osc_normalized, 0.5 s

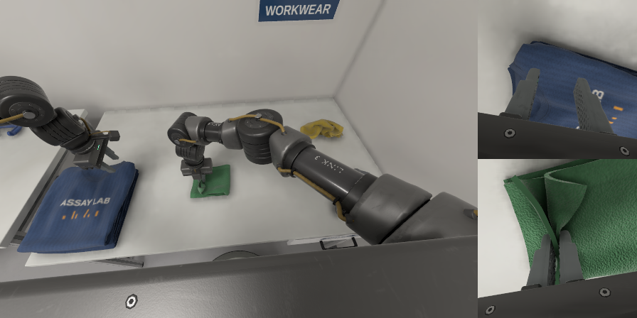R 487 121 798, 0 0 -100, 1 -100 0, 7. L 496 406 941, 14 0 -99, -99 -1 -14, 40. Base. Head -5 55. Camera 122 -6 1451, 57 -5 -82, -9 -100 0

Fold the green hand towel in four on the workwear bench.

[0.003, 0.049, 0.005, 0.077, 0.007, 0.000, 0.15, 0.000, 0.000, 0.000, 0.000, 0.000, 0.000, 0.27, 0.000, 0.000, 0.000, 0.000, 0.000]
